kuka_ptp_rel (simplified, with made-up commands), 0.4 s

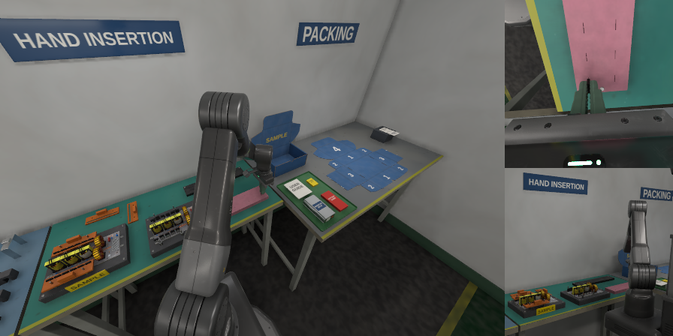R joints 43 50 78 0 51 -132, 420 -424 52, 0 0 -100, 100 -1 0, 4. Torso joints 447. Base. Camera -95 -48 701, 67 -41 -62, -52 -85 0

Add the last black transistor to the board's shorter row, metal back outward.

PTP_REL {A1 -2.62, A2 -6.19, A3 3.69, A4 -0.02, A5 2.49, A6 2.63}
GRIP(0.5)
